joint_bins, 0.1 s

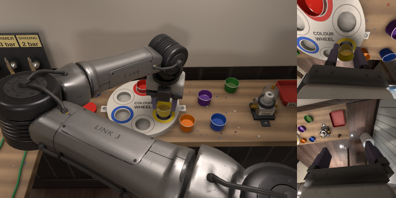R joints 111 37 -86 107 -69 100 -107, 459 -139 310, 0 0 -100, 0 -100 0, 94. L joints 92 65 -105 120 -96 79 -136, 433 322 57, 0 1 -100, -19 -98 -1, 42. Torso joints 458. Base. Camera -66 379 637, 66 -2 -75, -4 -100 -1

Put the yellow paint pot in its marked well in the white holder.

128 128 128 128 128 128 128 255 126 127 127 127 126 126 128 109 128 128 128 128
